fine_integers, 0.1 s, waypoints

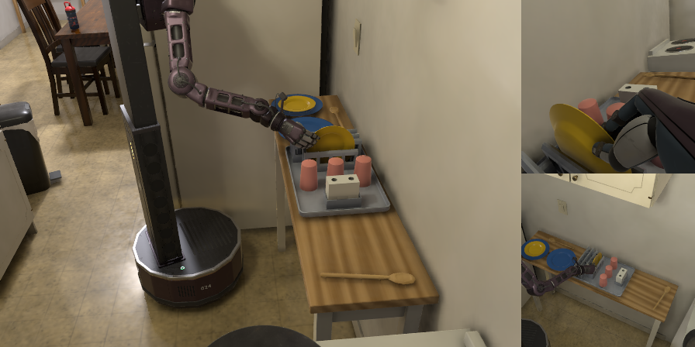R 347 -594 130, 81 -13 -57, -10 -99 9, 1, tips 14 30 103, 18 44 106, 4 42 103, -11 39 103, -23 41 92. Base. Camera -335 -1769 871, 32 78 -54, 91 -41 -4
34706,-59437,12993,26748,-632,13903,77,1404,2984,10340,1823,4441,10617,389,4201,10345,-1066,3934,10266,-2292,4078,9217,0,0,0

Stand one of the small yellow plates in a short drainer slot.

34815,-59276,12951,26728,-618,13900,794,1378,2603,10339,1820,4778,10558,390,4560,10317,-1062,4292,10258,-2291,4489,9215,8,83,5
